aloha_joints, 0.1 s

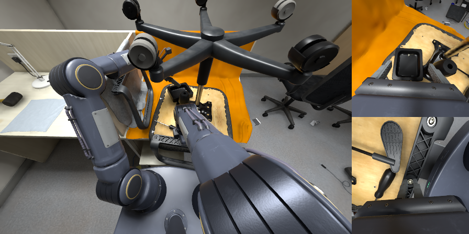R joints -95 44 -62 117 27 56 86, 284 15 107, 0 0 -100, -93 -37 0, 14. L joints -1 35 4 72 15 53 113, 622 105 213, 32 -57 -76, -88 -48 -1, 100. Torso joints 395. Base. Head 9 54. Camera 43 12 649, 57 9 -81, 15 -99 0
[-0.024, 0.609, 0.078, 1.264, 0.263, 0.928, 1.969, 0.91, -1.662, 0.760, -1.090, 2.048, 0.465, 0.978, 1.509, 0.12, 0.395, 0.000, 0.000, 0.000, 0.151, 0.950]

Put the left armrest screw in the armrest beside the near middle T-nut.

[-0.025, 0.608, 0.078, 1.264, 0.263, 0.929, 1.970, 0.91, -1.660, 0.767, -1.095, 2.048, 0.473, 0.974, 1.999, 0.00, 0.395, 0.000, 0.000, 0.000, 0.149, 0.951]
